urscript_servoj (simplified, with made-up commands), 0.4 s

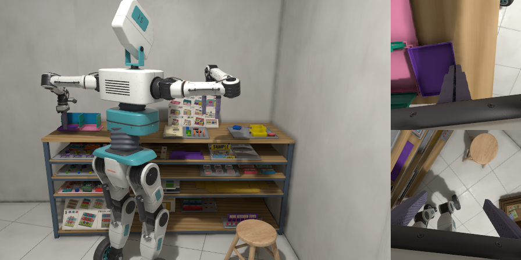R joints 102 76 -84 124 -78 102 -102, 348 -330 239, 0 0 -100, -48 -88 0, 128. L joints 88 121 -107 82 -86 70 -92, 118 715 54, 1 1 -100, -79 -61 -1, 2. Torso joints 384. Base. Camera -1091 -1035 565, 84 47 -26, 49 -87 2
right: servoj([1.7740, 1.3324, -1.4730, 2.1608, -1.3649, 1.7849, -1.7834])
right: rq_move(0)
left: servoj([1.5314, 2.1061, -1.8725, 1.4330, -1.5004, 1.2291, -1.5973])
left: rq_move(251)
set_torso([0.384])
set_base([0.000, 0.000, 0.0000])

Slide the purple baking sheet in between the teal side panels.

left: servoj([1.5312, 2.0807, -1.8701, 1.4113, -1.4940, 1.2329, -1.5860])
left: rq_move(255)
set_base([0.000, 0.000, 0.0001])
